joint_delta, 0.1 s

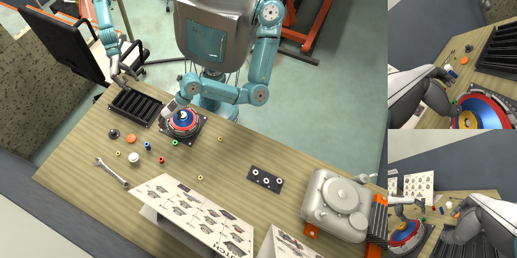R joints 56 76 -65 121 76 -20 60, 477 -193 176, 0 79 -62, 100 0 0, 28, tips 15 17 124, 15 76 125, 6 43 74. L joints 54 17 -52 104 27 -84 32, 527 30 106, 0 0 -100, -90 43 0, 56, tips 7 -15 124, 24 -86 125, 6 -86 126. Torso joints 262. Base. Camera 897 343 977, -39 -21 -90, -47 88 -1

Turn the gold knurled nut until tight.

R499499500501496500503500t500500500i500499500m500500500 L488506482541487482533505t511505501i500501500m500500500 B500500500
